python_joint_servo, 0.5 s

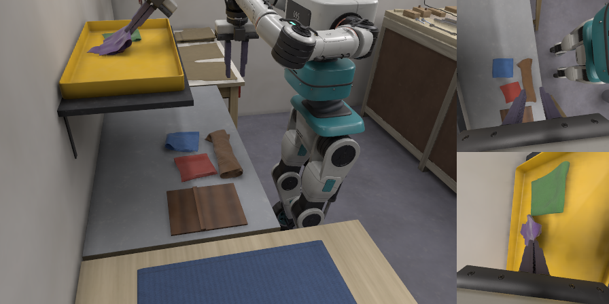R joints 109 16 -91 71 -112 75 -31, 700 -73 421, 71 -1 -70, -70 2 -71, 2. L joints 98 33 -75 111 104 -101 -10, 380 94 314, 0 -7 -100, -100 2 0, 36. Torso joints 403. Base. Camera 657 1172 756, -19 -80 -56, -97 22 1
right.servo_j([1.903, 0.272, -1.587, 1.234, -1.959, 1.308, -0.534])
right.gripper.move(0.002)
left.servo_j([1.706, 0.573, -1.313, 1.944, 1.820, -1.768, -0.171])
left.gripper.move(0.036)
torso.move(0.403)
base.move(0.000, 0.000, 0.000)

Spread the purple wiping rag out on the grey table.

right.servo_j([1.991, 0.205, -1.539, 1.042, -1.919, 1.323, -0.679])
right.gripper.move(0.000)
